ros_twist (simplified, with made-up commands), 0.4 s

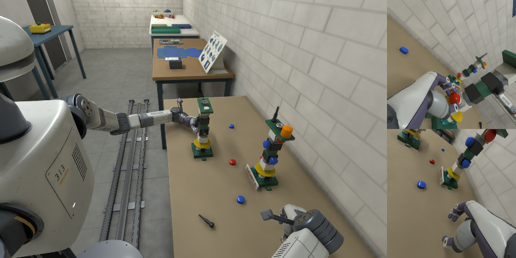R 705 -99 46, 0 0 -100, 50 86 0, 44, tips 15 17 124, 24 76 125, 6 76 126, -10 40 66, -22 39 60. L 533 402 85, -1 -100 1, -100 1 0, 22, tips 15 -27 124, 24 -64 126, 6 -64 125, -10 -43 56, -22 -42 51. Base. Camera 354 -366 669, 15 80 -59, 99 -16 3

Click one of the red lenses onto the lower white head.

right_twist: {linear: {x: 0.000, y: 0.000, z: 0.000}, angular: {x: 0.00, y: 0.00, z: 0.00}}
right_gripper: {position: 0.044}
right_thumb: {thumb_x: 0.000, thumb_y: 0.000, thumb_z: 0.000}
right_index: {index_x: 0.000, index_y: 0.000, index_z: 0.000}
right_middle: {middle_x: 0.000, middle_y: 0.000, middle_z: 0.000}
right_ring: {ring_x: 0.000, ring_y: 0.000, ring_z: 0.000}
right_little: {little_x: 0.000, little_y: 0.000, little_z: 0.000}
left_twist: {linear: {x: -0.006, y: -0.020, z: 0.001}, angular: {x: -0.05, y: 0.01, z: 0.00}}
left_gripper: {position: 0.007}
left_thumb: {thumb_x: 0.000, thumb_y: 0.000, thumb_z: 0.000}
left_index: {index_x: 0.000, index_y: 0.000, index_z: 0.000}
left_middle: {middle_x: 0.000, middle_y: 0.000, middle_z: 0.000}
left_ring: {ring_x: 0.000, ring_y: 0.000, ring_z: 0.000}
left_little: {little_x: 0.000, little_y: 0.000, little_z: 0.000}
cmd_vel: {linear: {x: 0.000, y: 0.000}, angular: {z: 0.000}}
